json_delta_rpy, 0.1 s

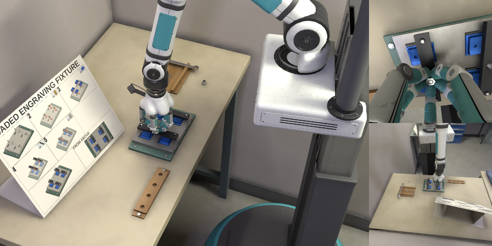R 470 28 65, -1 0 -100, -97 -25 1, 9, tips 0 -13 146, 12 -4 146, 8 10 145, -7 10 145, -12 -4 146. Base. Camera 157 1304 1364, 13 -70 -70, -98 -18 1

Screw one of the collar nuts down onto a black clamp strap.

{"arm": {"position": {"x": -0.2, "y": 0.5, "z": 0.2}, "rotation": {"roll": -0.1, "pitch": 0.1, "yaw": 10.1}, "thumb": {"thumb_x": 0.0, "thumb_y": -2.0, "thumb_z": 0.5}, "index": {"index_x": 2.5, "index_y": -0.5, "index_z": 1.0}, "middle": {"middle_x": 1.5, "middle_y": 1.7, "middle_z": 0.6}, "ring": {"ring_x": -1.0, "ring_y": 1.0, "ring_z": 0.5}, "little": {"little_x": -2.5, "little_y": 0.0, "little_z": 1.0}}}
